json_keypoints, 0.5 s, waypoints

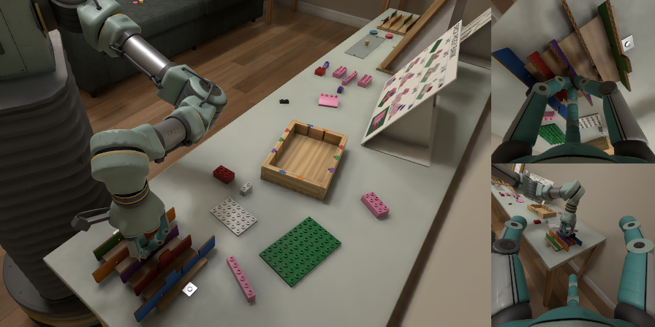R 416 -127 252, 30 95 -7, 92 -31 -26, 142, tips 0 -82 147, 71 41 147, -71 41 147. L 513 215 59, 0 0 -100, -89 -45 0, 1, tips 0 10 147, 6 -5 146, -6 -5 145. Base. Camera 929 210 642, -65 33 -68, 43 90 3
{"right": {"points": [379.7, -241.2, 260.6, 341.6, -102.0, 272.9, 490.1, -152.1, 231.4], "thumb": [0.0, -81.8, 146.7], "index": [70.7, 40.8, 146.7], "middle": [-70.7, 40.8, 146.7]}, "left": {"points": [513.3, 214.4, 179.4, 503.7, 210.3, 59.4, 522.2, 219.7, 59.4], "thumb": [0.0, 9.8, 146.8], "index": [5.6, -4.9, 146.4], "middle": [-6.2, -4.9, 145.4]}, "base": [0.0, 0.0, 0.000]}

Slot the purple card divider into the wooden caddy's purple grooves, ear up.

{"right": {"points": [379.5, -241.1, 260.9, 341.4, -101.9, 273.0, 489.9, -152.0, 231.5]}, "left": {"points": [514.2, 213.8, 192.4, 484.5, 199.5, 72.4, 543.1, 229.3, 72.4], "thumb": [0.0, -24.3, 121.4], "index": [-30.2, 16.7, 108.0], "middle": [29.9, 16.7, 108.9]}, "base": [0.0, -0.1, 0.000]}
